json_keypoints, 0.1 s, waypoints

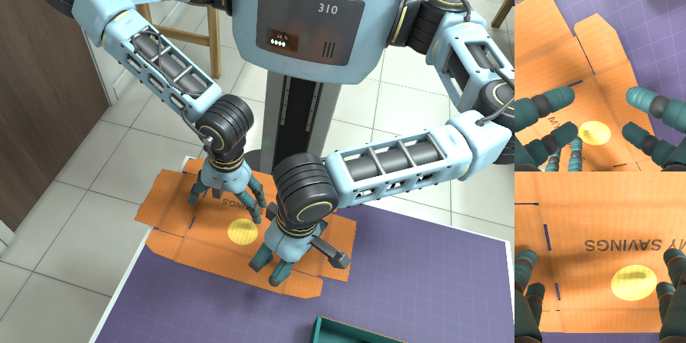R 418 -62 39, 0 0 -100, 1 100 0, 112, tips 19 -66 131, 19 66 131, -19 66 131, -19 -66 131. L 509 76 70, -4 0 -100, 91 -41 -4, 39, tips 19 28 112, 19 -28 112, -19 -28 112, -19 28 112. Base. Camera 787 74 677, -58 -13 -81, -28 96 5
{"right": {"points": [418.9, -61.8, 158.6, 417.9, -127.8, 38.6, 418.9, 3.9, 38.5], "thumb": [18.6, -65.7, 130.6], "index": [18.6, 66.0, 130.9], "middle": [-18.6, 66.0, 130.9], "ring": [-18.6, -66.0, 130.9]}, "left": {"points": [513.5, 75.8, 189.9, 535.7, 63.6, 68.9, 481.6, 87.8, 71.0], "thumb": [18.6, 27.7, 112.0], "index": [18.6, -27.8, 112.1], "middle": [-18.6, -27.8, 112.1], "ring": [-18.6, 27.7, 112.1]}, "base": [0.0, 0.0, 0.000]}

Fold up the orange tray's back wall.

{"right": {"points": [418.8, -62.5, 133.6, 418.7, -128.3, 13.6, 418.6, 3.4, 13.7], "thumb": [18.6, -66.2, 131.2]}, "left": {"points": [541.1, 53.7, 143.2, 558.2, 52.8, 20.8, 499.7, 55.1, 26.7], "thumb": [18.6, 28.2, 112.0], "index": [18.6, -27.4, 112.4], "middle": [-18.6, -27.4, 112.4], "ring": [-18.6, 28.2, 112.4]}, "base": [0.3, -0.5, -0.001]}
